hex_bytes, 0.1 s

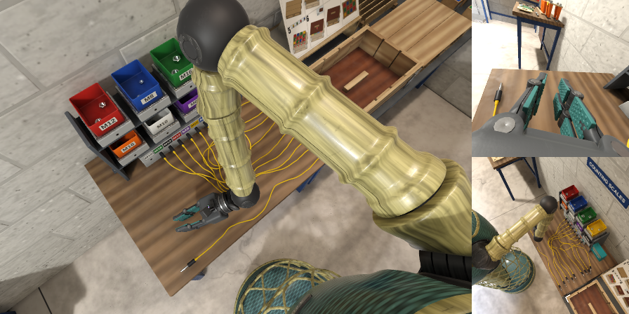R -182 880 159, -85 44 -29, -32 0 95, 25. Camera 984, -2 92 40, 100 2 0

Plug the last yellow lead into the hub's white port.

7E374D81C8B680A7ADC7B
